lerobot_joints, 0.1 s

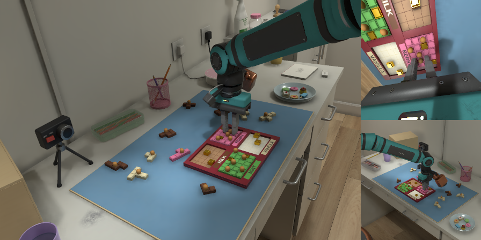R joints 21 9 108 0 63 64, 669 -229 41, 0 0 -100, 100 9 0, 20. Camera 261 430 527, 59 -64 -50, -77 -64 -9
{"j1.pos": 20.6, "j2.pos": 8.7, "j3.pos": 107.7, "j4.pos": -0.2, "j5.pos": 63.3, "j6.pos": 64.4, "grip.pos": 18}

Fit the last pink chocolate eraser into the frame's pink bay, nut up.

{"j1.pos": 20.2, "j2.pos": 8.1, "j3.pos": 106.4, "j4.pos": -0.2, "j5.pos": 65.2, "j6.pos": 64.8, "grip.pos": 18}
